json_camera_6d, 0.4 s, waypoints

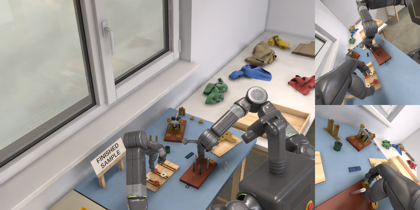R 215 251 1682, 3 83 55, 2 -56 83, 17, tips 14 29 124, 24 62 125, 6 61 125, -10 41 57, -21 40 52. L -2 246 1417, 4 84 54, -55 47 -69, 39, tips 15 -20 125, 24 -74 125, 7 -74 126, -10 -40 66, -22 -39 59. Base. Camera 1167, -4 -84 -54
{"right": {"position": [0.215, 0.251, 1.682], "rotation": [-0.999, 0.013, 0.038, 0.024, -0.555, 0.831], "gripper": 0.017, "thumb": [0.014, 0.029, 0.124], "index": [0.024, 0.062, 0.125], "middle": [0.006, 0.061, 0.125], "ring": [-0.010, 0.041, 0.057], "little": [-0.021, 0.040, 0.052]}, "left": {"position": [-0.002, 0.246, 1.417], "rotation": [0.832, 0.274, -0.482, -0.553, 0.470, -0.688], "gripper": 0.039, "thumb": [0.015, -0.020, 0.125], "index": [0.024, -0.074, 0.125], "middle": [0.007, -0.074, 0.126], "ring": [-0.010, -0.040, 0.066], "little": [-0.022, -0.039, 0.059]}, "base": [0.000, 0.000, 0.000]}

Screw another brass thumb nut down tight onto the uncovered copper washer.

{"right": {"position": [0.215, 0.251, 1.682], "rotation": [-0.982, -0.066, 0.178, 0.185, -0.549, 0.815], "gripper": 0.021, "thumb": [0.014, 0.027, 0.124], "index": [0.023, 0.064, 0.125], "middle": [0.006, 0.064, 0.125], "ring": [-0.010, 0.041, 0.058], "little": [-0.021, 0.040, 0.053]}, "left": {"position": [-0.002, 0.246, 1.417], "rotation": [0.832, 0.274, -0.482, -0.553, 0.470, -0.688], "gripper": 0.039, "thumb": [0.015, -0.020, 0.125], "index": [0.024, -0.074, 0.125], "middle": [0.007, -0.074, 0.126], "ring": [-0.010, -0.040, 0.065], "little": [-0.022, -0.039, 0.060]}, "base": [0.000, 0.000, 0.000]}
